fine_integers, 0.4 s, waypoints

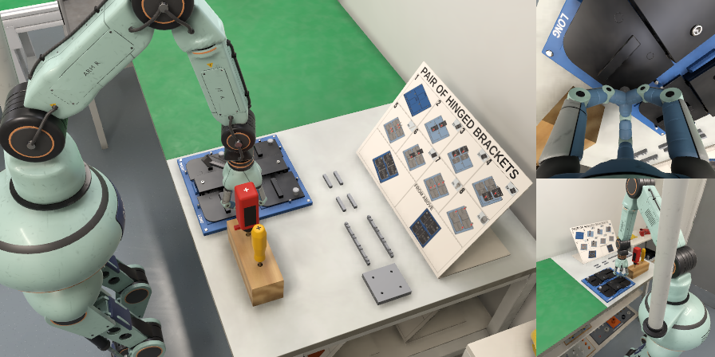R 375 -78 830, 2 0 -100, 97 25 2, 0, tips 0 -6 131, 6 3 131, -6 3 131. Base. Camera 117 -953 1927, 23 63 -74, 94 -35 -1
37473,-7834,83038,19118,24808,212,0,0,-588,13071,570,309,13106,-561,300,13118,0,0,0

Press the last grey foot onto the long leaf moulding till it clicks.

37321,-7893,84886,19155,24857,166,1742,0,-2584,13303,2159,1206,13234,-2154,1199,13249,-15,-2,-1
